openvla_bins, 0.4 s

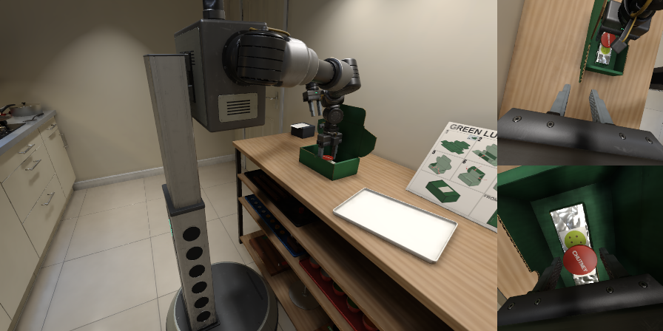R 377 -37 1133, 1 91 42, 90 -19 39, 70. L 363 -277 1257, 17 98 8, -90 19 -39, 36. Base. Camera 499, -1 -91 -42

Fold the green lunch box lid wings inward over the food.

130 95 105 128 128 128 163 128 128 128 128 128 128 83 128 128 128
